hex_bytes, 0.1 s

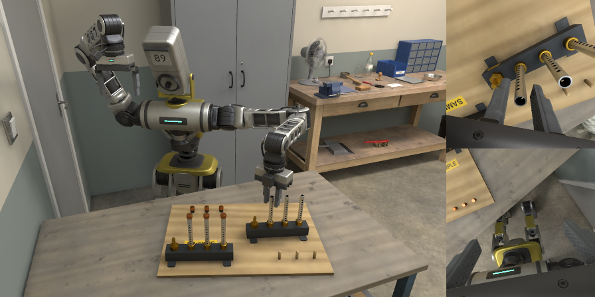R -347 297 1062, 0 100 0, -99 0 15, 110. L 155 617 885, 0 100 0, 80 0 -59, 28. Base. Camera 770, 0 43 90, 100 1 0

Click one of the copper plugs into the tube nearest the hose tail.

800800800800800800000800800800800800800BF2800800800
